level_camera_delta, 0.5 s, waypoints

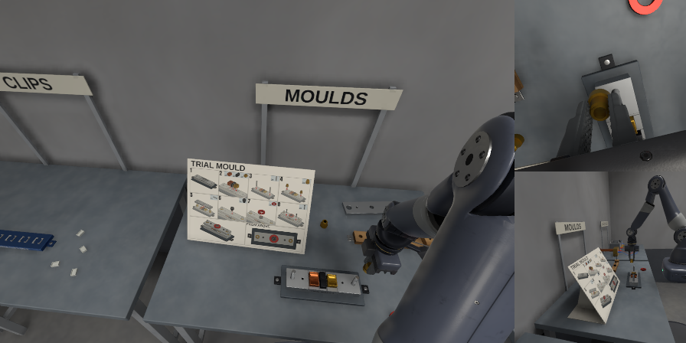R 319 670 313, 0 100 0, -10 0 -99, 20. Base. Camera 796, 0 69 72, 100 0 0

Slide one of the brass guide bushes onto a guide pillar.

R473510486500500501480 B500500500
